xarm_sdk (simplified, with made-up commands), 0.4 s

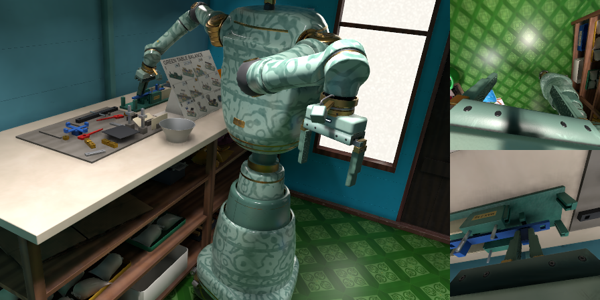R 138 -741 73, 12 -32 -94, 92 39 -1, 15. L 410 554 270, 0 0 -100, 0 -100 0, 110. Base. Camera 1045 972 603, -60 -70 -39, -77 63 7
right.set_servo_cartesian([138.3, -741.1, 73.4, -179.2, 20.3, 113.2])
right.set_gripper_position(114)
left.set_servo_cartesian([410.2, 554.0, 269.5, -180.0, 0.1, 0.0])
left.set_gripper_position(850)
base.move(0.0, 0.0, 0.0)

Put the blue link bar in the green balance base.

right.set_servo_cartesian([137.8, -740.1, 65.0, -178.7, 20.6, 113.6])
right.set_gripper_position(0)
left.set_servo_cartesian([410.3, 554.3, 269.4, -180.0, 0.0, 0.0])
